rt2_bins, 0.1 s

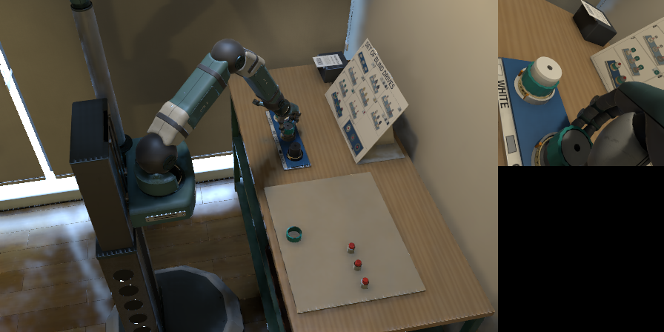R 546 392 66, 0 0 -100, 80 61 0, 44, tips 15 17 124, 24 76 125, 6 76 125. Base. Camera 120 -1072 1434, 13 68 -72, 98 -20 -1

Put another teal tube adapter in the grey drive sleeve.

0 128 128 125 128 128 128 177 128 128 128 128 128 128 128 128 128 128 128 128
